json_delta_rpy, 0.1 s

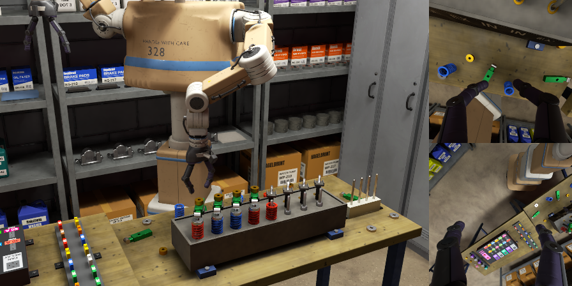R 312 -356 1362, 0 0 -100, 0 100 0, 126, tips 0 -74 146, 0 74 147. L 335 158 940, -1 1 -100, 82 -58 -1, 44, tips 0 31 146, 0 -30 146. Base. Camera 1574 528 1582, -91 -23 -35, -25 97 0

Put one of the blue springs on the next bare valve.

{"right": {"position": {"x": 0.0, "y": -0.6, "z": -0.2}}, "left": {"position": {"x": -5.0, "y": -17.5, "z": -13.6}}}
